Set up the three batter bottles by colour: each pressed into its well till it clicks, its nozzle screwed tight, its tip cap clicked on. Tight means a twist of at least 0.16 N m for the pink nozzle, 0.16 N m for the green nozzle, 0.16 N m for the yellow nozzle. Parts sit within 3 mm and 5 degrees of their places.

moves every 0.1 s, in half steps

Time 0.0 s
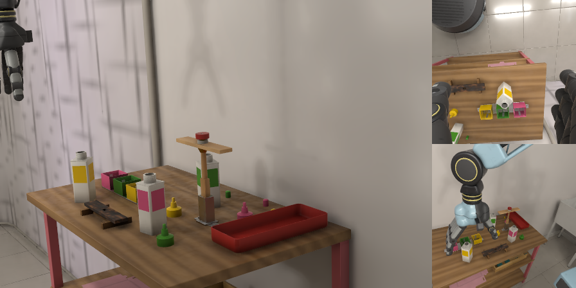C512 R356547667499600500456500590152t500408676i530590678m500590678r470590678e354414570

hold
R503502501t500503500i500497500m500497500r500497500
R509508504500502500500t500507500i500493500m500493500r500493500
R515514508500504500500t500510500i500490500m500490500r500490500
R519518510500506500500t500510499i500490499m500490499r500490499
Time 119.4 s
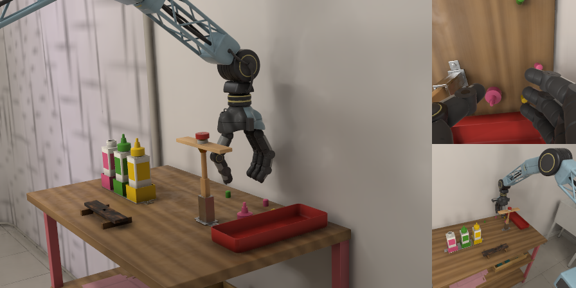C512 R507607641498600499591502542055t500460676i530538678m500538678r470538678e427475587

R542526442500478500500e529516473
R522514468
R506504490
hold
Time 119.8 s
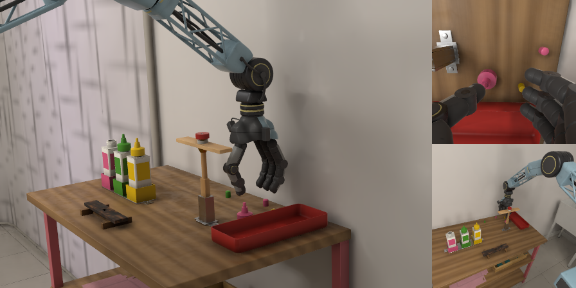C512 R512610634498600499586502551055t500460676i530538678m500538678r470538678e431477583

hold
R494508494
R489518488
R486528482
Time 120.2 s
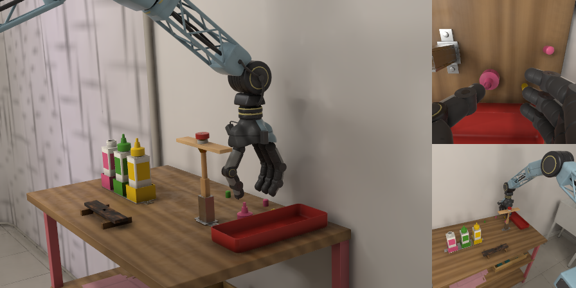C512 R511613632498600499586502551055t500460676i530538678m500538678r470538678e431477583

R486532482500498500500
R483538482t500501500i500499500r500499500
R484538483m500498500
R486534487t500502500
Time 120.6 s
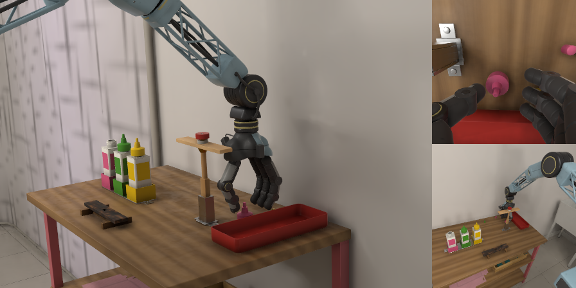C512 R508621628498600499586502552054t500460676i530538678m500538678r470537678e432478583

R489528492t500503500i500499500m500498500r500498500
R490522494t500502500i500498500
R491518496t500502500m500498500
R494512497t500501500i500499500m500499500
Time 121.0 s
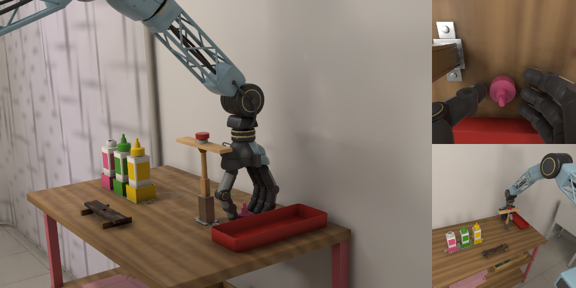C512 R506625627498600499586502552050t500462676i530536678m500536678r470536678e432479583

R496508497i500499500
hold
hold
Rt500503500i500497500m500496500r500496500
Rt500506500i500494500m500492500r500493500
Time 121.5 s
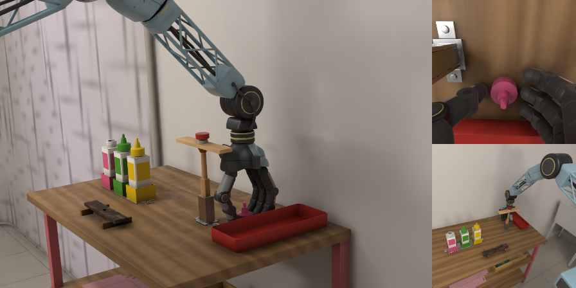C512 R506626627498600499586502552048t500463676i530535678m500535678r470535678e432480583

Rt500510500i500491500m500490500r500490500
Rt500511500i500489500m500489500r500489500
Rt500511500i500489500m500489500r500488500
Rt500501500i500501500m500498499r500501500
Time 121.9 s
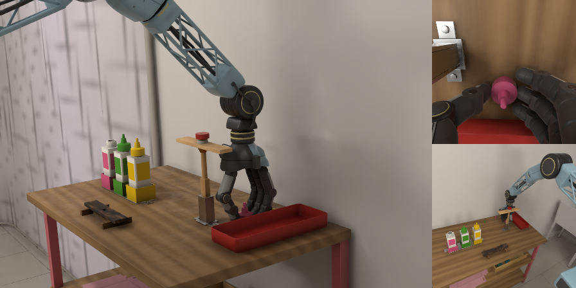C512 R506626627499600499586502551034t500470677i530524678m500528680r470523678e432480583

Rt500503498i500503500m500496498r500503499
hold
Rt500507498i500498499m500492498r500498499
Rt500506499i500497500r500497500
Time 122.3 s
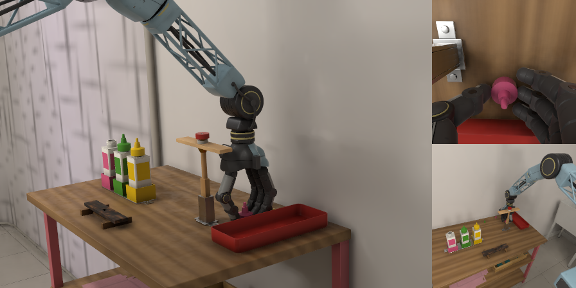C512 R506626627498600499586502551035t500470676i530526678m500529679r470525677e432480583

hold
hold
hold
R511478512500496500500
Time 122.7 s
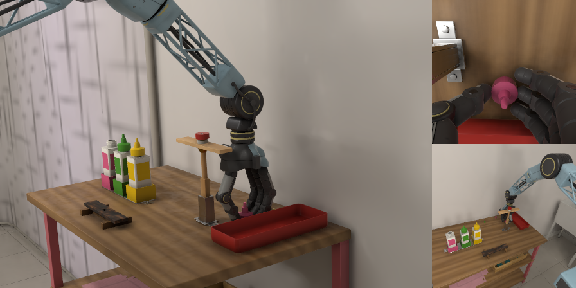C512 R506626627498600499586502551035t500471676i530524678m500529679r470523677e432480583

R519454528500488500500
R514432552500470500500
R496428570500454500500
R470436584500442500500
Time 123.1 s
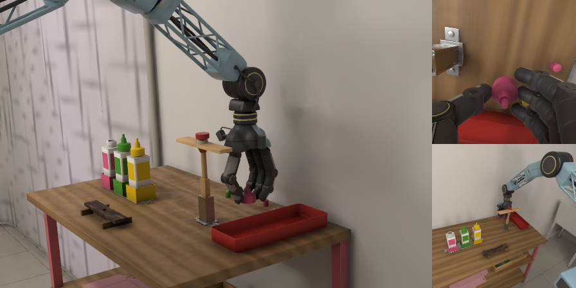C512 R508614637499600499574502567035t500471676i530524678m500529679r470522677e431477584

R446450590500434500500
R435456595500426500500
R433454596500422500500
R435456595500416500500
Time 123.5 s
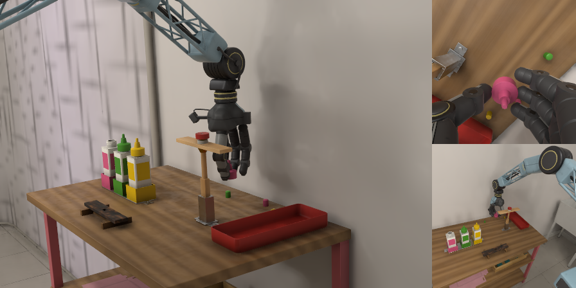C512 R495604656500600499530501595035t500471676i530523678m500529679r470522677e425473589

R432458595500412500500
R434458594500408500500
R434456594499406503500
R435456591499404503500
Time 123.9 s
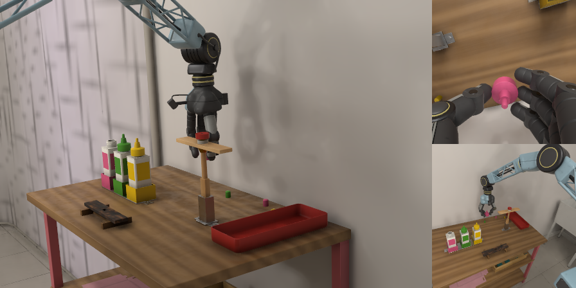C512 R481595676501600499465502594035t500471676i530524678m500529679r470522677e420473593

R435460586501404502500
R424460574501404502500
R413460562500404500500
R406458554500404500500
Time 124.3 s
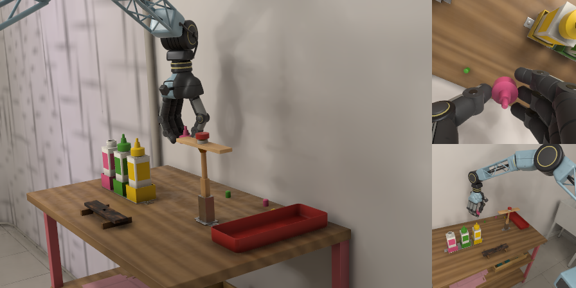C512 R466586692501600499412501548035t500471676i530523678m500529679r470522677e416472597

R404458549501404502500
R403460547501404502500
R399460549501404502500
R396458551498406501500
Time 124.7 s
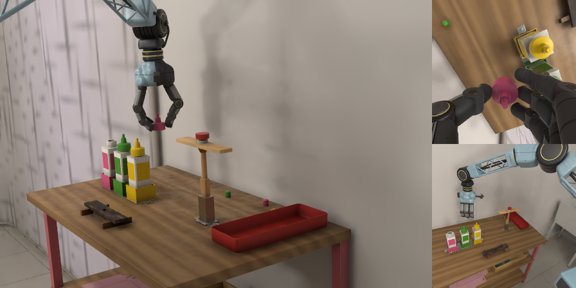C512 R445578702501600501402501480035t500471676i530523678m500529679r470522677e412467598

R396456551498408501500
R397458550498410501500
R397460550499414503500
R397468550501422502500
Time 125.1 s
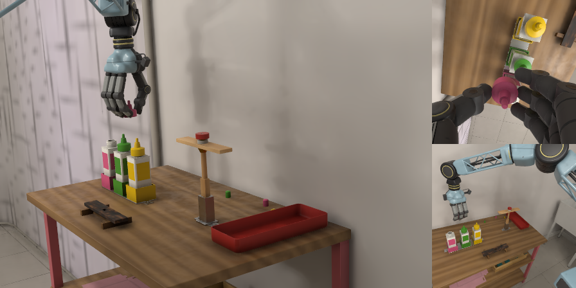C512 R423569713500600500435500424035t500471676i530523678m500529679r470522677e406467603

R403488547500428500500
R436538529500434500500
R471586513498442501500
R498598501499456503500
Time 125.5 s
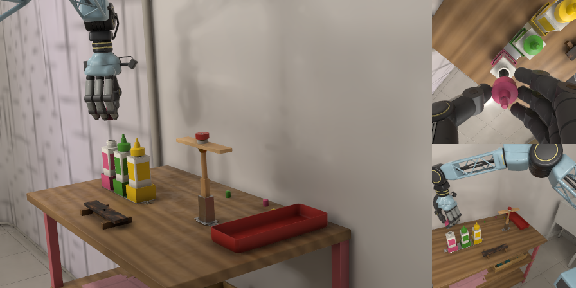C512 R409575719500600500478500402035t500471676i530523678m500529679r470522677e403472609

R500576500501470502500e528550506
R499540498502484499500e524532499
hold
R502500499
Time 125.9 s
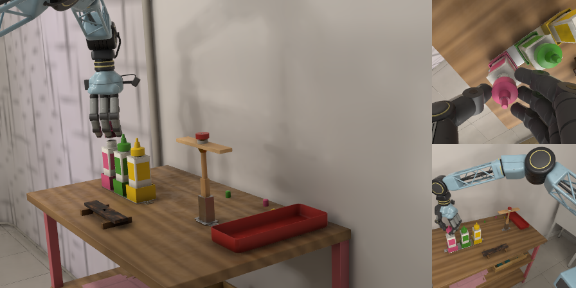C512 R409585719500600500493500400035t500471676i530523678m500529679r470522677e407480609

hold
hold
R500502500
R498506501
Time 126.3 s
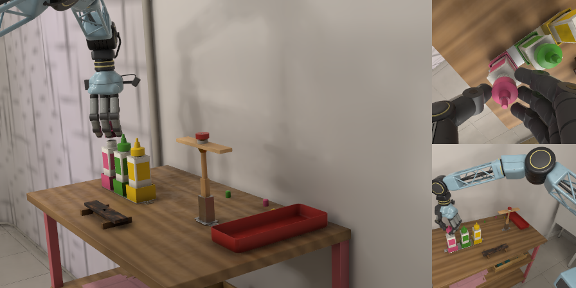C512 R409586719500600500492500400035t500471676i530523678m500529679r470522677e407480609

R500510500
R500512500
R500508500
R500504500
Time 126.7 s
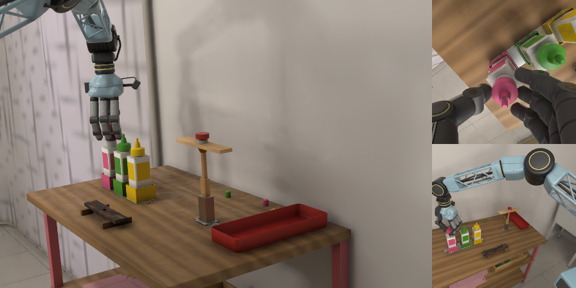C512 R409588720500600500492500400035t500471676i530523678m500529679r470522677e407481610

R500504500
hold
R499504498
hold
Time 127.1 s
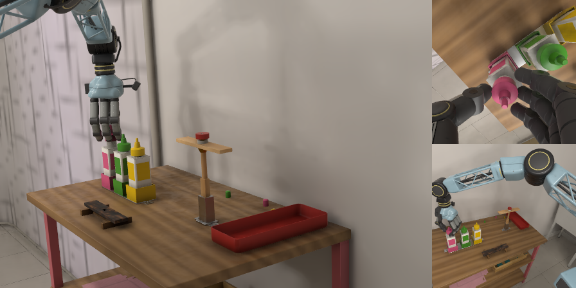C512 R409589720500600500492500400035t500471676i530523678m500529679r470522677e407481610

R502502499
R500502500
R500504500
R499506498
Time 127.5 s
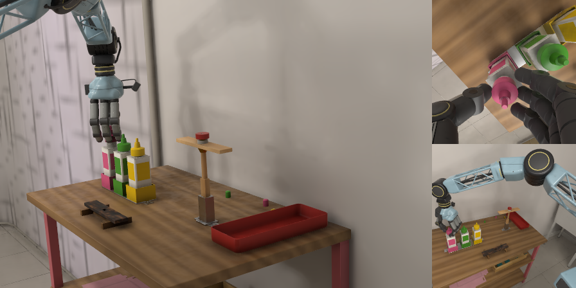C512 R409589720500600500492500400035t500471676i530523678m500529679r470522677e407481610

R500506500
R500506500
R500506500
hold
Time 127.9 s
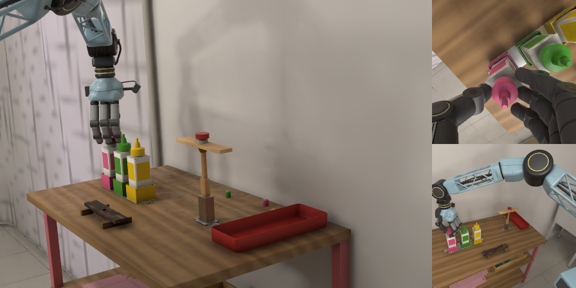C512 R409591720500600500492500400035t500471676i530523678m500529679r470522677e407482611

R501502497
hold
hold
hold
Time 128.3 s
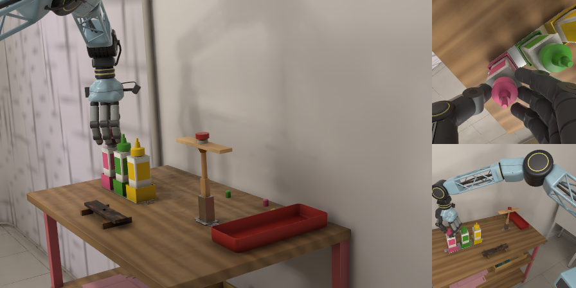C512 R409591720500600500492500400035t500471676i530523678m500529679r470522677e407482610

R500498500500514500500
R500498500500532500500t500504499i500501500
R500498500500558500500m500493498
R503498501500578500500
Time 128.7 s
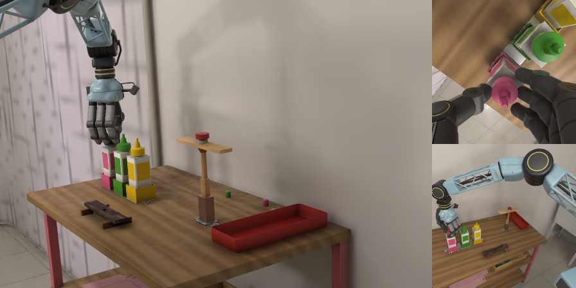C512 R409591720500600500463500407035t500471676i530524678m500529679r470522677e406481611

R503498501502590499500
R502498499502592499500m500493499
R502498499500592500500t500503500
R502500499500592500500
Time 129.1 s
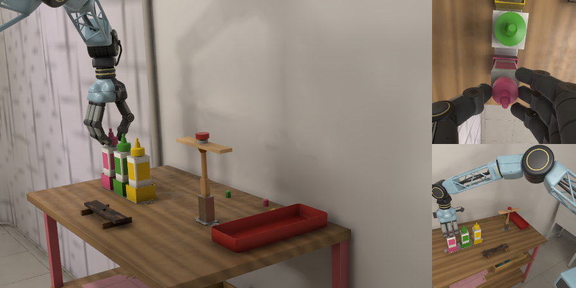C512 R409591720500600500413500450035t500471676i530524678m500530680r470522677e401478613

R502498499502594499500r500501500
R501498497502594499500t500503499
R501500497500592500500
R502500499500592500500
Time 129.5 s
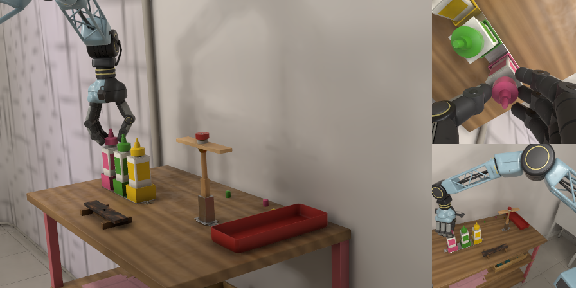C512 R409591719500600500401500515035t500471676i530524678m500529680r470523677e396474614

R502498499500592500500
R501498497500592500500
R501500497502592499500
R501500497502592499500
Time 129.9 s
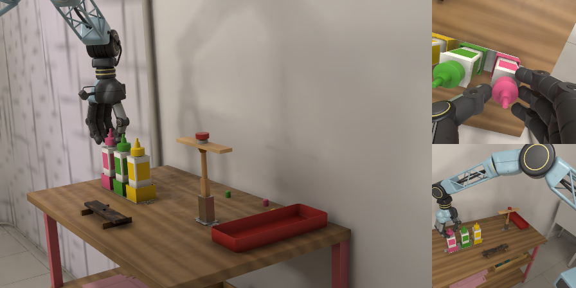C512 R409591719500600500432500574035t500471676i530524678m500529680r470523677e390472616

R501498497500594500500
R501498497500594500500
R501498497500594500500
R499498498502594499500
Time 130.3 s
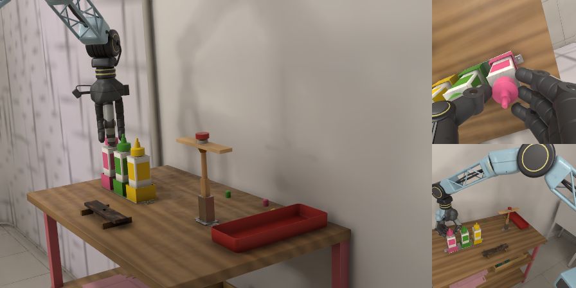C512 R410591719500600500494500600035t500471676i530524678m500529680r470523677e384470618

R499500498502596499500
R497500499500596500500
R497500499500596500500
R499500498500596500500
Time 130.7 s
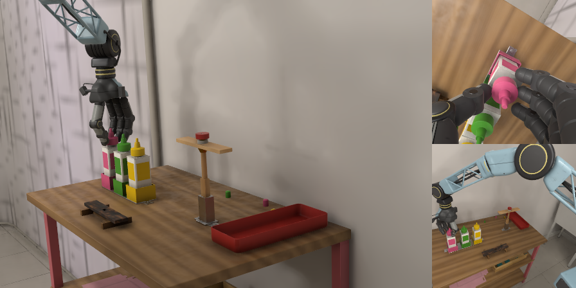C512 R409591719500600500560500580035t500471676i530524678m500529680r470523677e378469621

R497500499502596499500
R498500501502598499500
R498500501500598500500
R500500500500596500500
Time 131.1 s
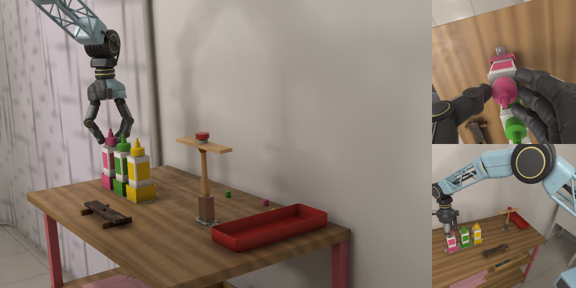C512 R409592719500600500598500522035t500471676i530524678m500529680r470523677e371469623

R500500500500596500500
R500500500502596499500
R498500501501596497500
R500500500499596498500
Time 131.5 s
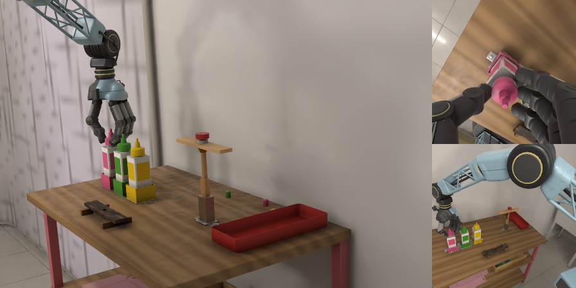C512 R409592719500600500589500454035t500470676i530524678m500529680r470523677e364470625

R499500503500598500500
R501500502502596499500
R502498499502594499500
R500498500500592500500
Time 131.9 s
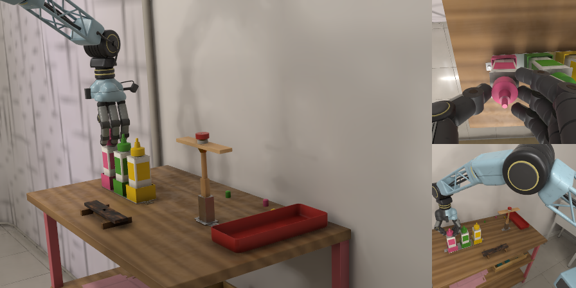C512 R409592719500600500538500408035t500470676i530524678m500529680r470523677e358472628

R503500501500592500500
R501500502500592500500
R502500499500594500500
R502498499500592500500
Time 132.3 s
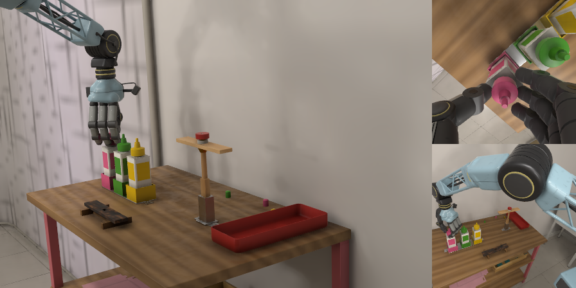C512 R409592720500600500472500404035t500470676i530524678m500529680r470523677e353475630

R502500499499576498500e459526517
R499502498499548498500e440540523
R497502499500528500500e428556527
R500498500500516500500e449544518
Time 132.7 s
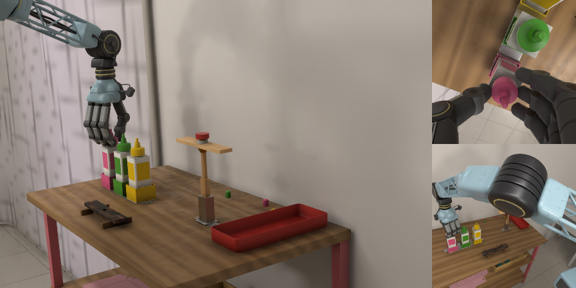C512 R409592719500600500442500419035t500470676i530524678m500529680r470523677e342482634

hold
hold
hold
R500500500500500500500
Rt500503499m500494498
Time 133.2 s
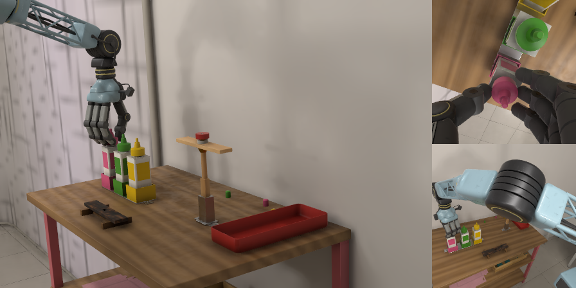C512 R409592720500600500441500419035t500470676i530524678m500529680r470523677e340485635

R499498498t500501500m500497499
R498498496t500499500m500501500
Ri500501500r500501500
Rt500499500i500502500m500501500r500502500
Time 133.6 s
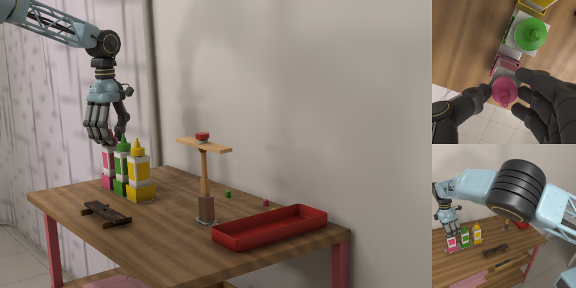C512 R409592719500600500441500419038t500469676i530525678m500530680r470524677e339485635

R499500498t500499500m500501500
Rt500497500i500503500m500502500r500503500
R499496498500490500500t500494500i500507500m500506499r500507500
R502492499500474500500i500507500m500505499r500508500
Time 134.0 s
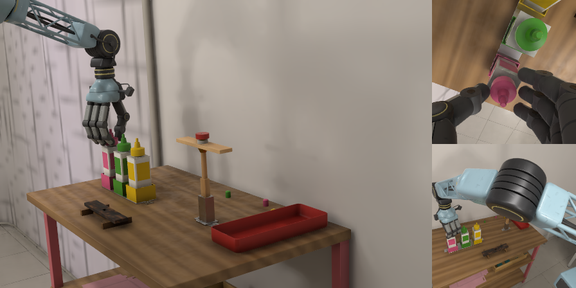C512 R409591719500600500445500417045t500466677i530530678m500534679r470529678e339484635

R503492501500450500500i500506500m500503499
R502496499500428500500t500499499m500500499
R500498500500414500500e515486494
R499498498500410500500
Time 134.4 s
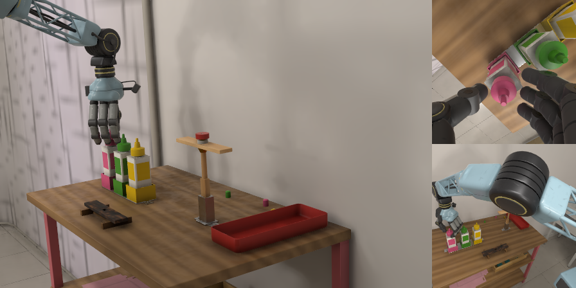C512 R409591719500600500495500400047t500464676i530534678m500535678r470533678e342481634

R500500500500408500500r500501501
R502498499500408500500
R502498499498408501500
R500500500498408501500e521488493
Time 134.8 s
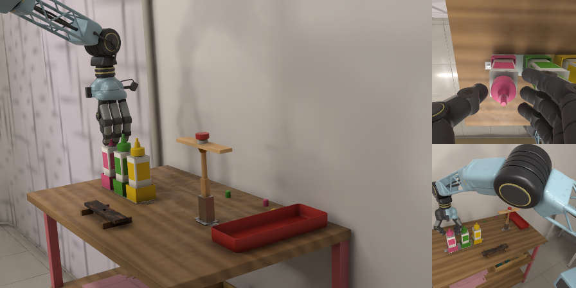C512 R409591719500600500558500419047t500464676i530534678m500535678r470534678e347478632

R500500500500408500500
R499498498500408500500m500499500
R501498497500408500500
R502500499498408501500
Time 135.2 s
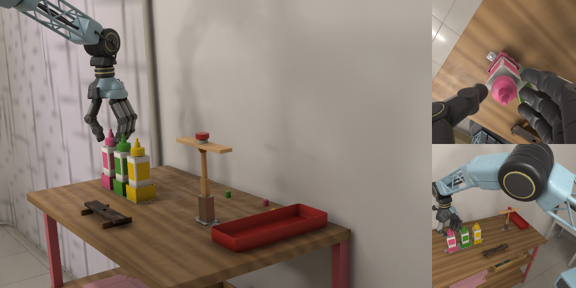C512 R409591719501600500596499473047t500464676i530534678m500534678r470534679e352474630

R500500500498408501500e525490491
R499498498501408502500
R499498498501406502500
R502500499500408500500
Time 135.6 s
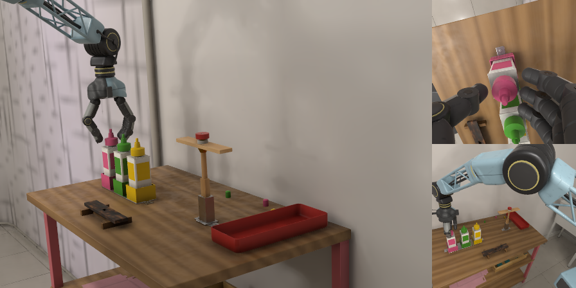C512 R409591719500600500592500539047t500464676i530534678m500534678r470534679e358472628

R502500499500406500500
R499498498498406501500e525494491
R501498497498404501500
R500502500500404500500
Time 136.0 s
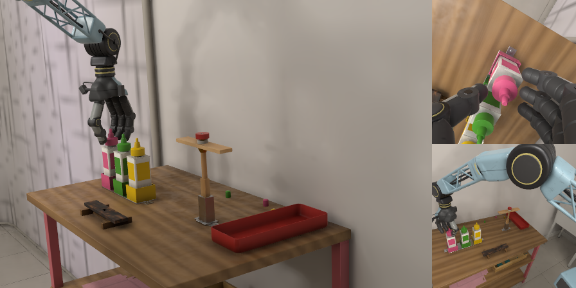C512 R409591719500600500546500589047t500464676i530534678m500534678r470534679e363470626

R500500500500404500500
R502498499500404500500
R500500500500404500500
R502500499498404501500
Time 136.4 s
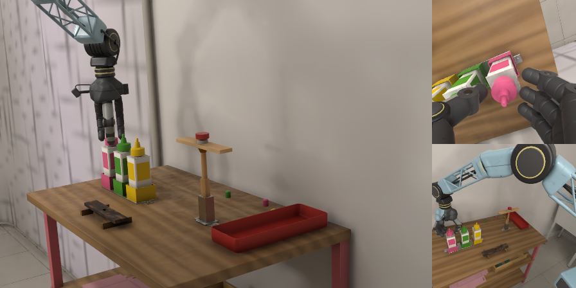C512 R409591719500600500477500597047t500464676i530534678m500534678r470534679e370469623

R502500499498404501500
R500498500500404500500e527500490
R500500500500404500500
R499500498500402500500
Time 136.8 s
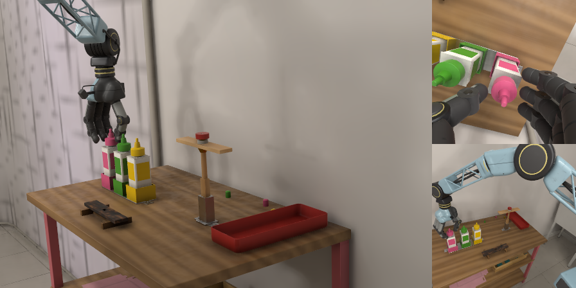C512 R409591719500600500420500560047t500464676i530534678m500534678r470534679e376469621

R502500499500402500500
R502500499498404501500
R498498501498404501500
R500500500500404500500
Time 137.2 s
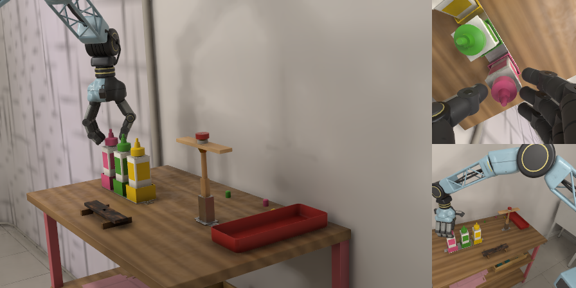C512 R409591719500600500400500493046t500464676i530534678m500534678r470534679e383470619

R502500499500404500500e525504491
R499500498500404500500
R498500501498406501500
R500500500498408501500
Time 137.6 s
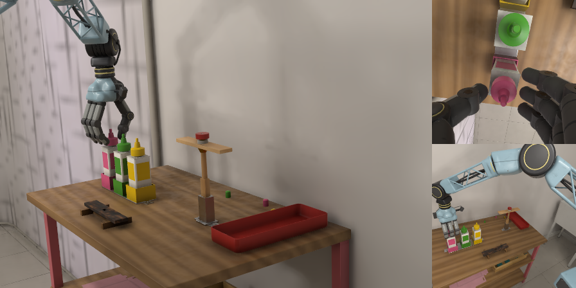C512 R409591719500600500428500431046t500464676i530534678m500534678r470534679e389471617

R502500499500408500500
R499500498500408500500
R499504498498420501500t500501500i500499500r500499500e543524487
R498508501498444501500e564542480
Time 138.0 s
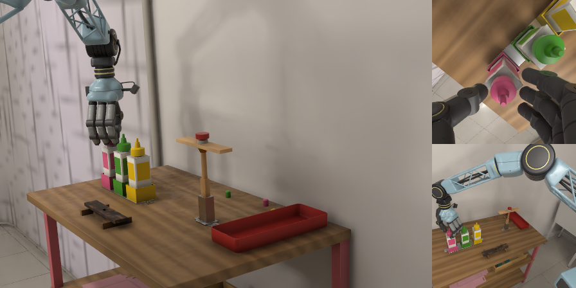C512 R409591719500600499481499402046t500464676i530534678m500534678r470534678e396474614

R501510502501466502500e576554476
R503504501501484502500e555540480
hold
hold
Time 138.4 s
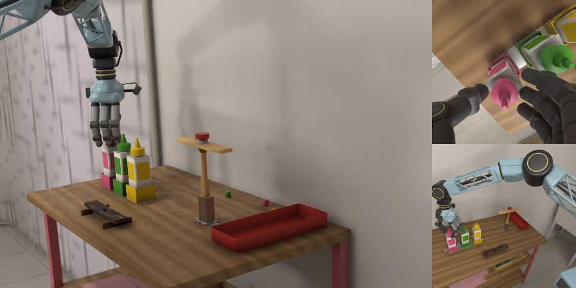C512 R409592720500600500492500400046t500464676i530533678m500534678r470533678e407482611

R497500499500500500500
Ri500499500m500499500r500498500
Rt500504500i500496500m500495500r500495500
Rt500507500i500492500m500492500r500491500
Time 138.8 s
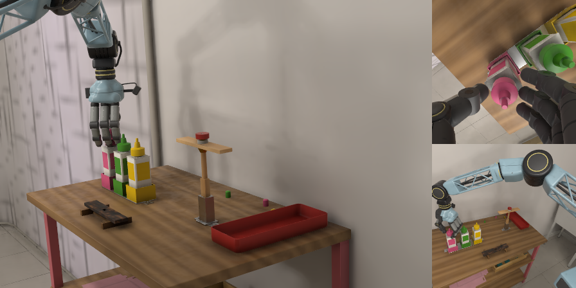C512 R409592720500600500492500400042t500466676i530531678m500531678r470531678e407482611

Rt500510500i500490500m500489500r500489500
Rt500511500i500489500m500489500r500489500
Rt500499500i500495500m500500499r500494499
Ri500495500r500496500
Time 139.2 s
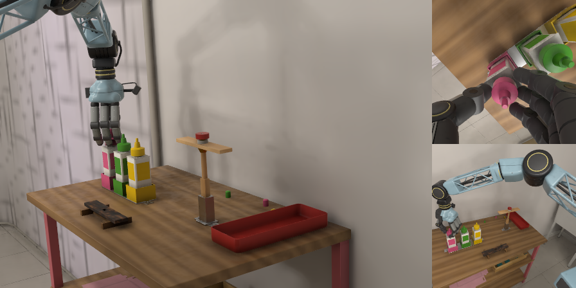C512 R409592720500600500492500400036t500469677i530521678m500529679r470520678e407482611

Rt500504498i500500499m500494498r500499499
Rt500506499
Ri500501500
hold
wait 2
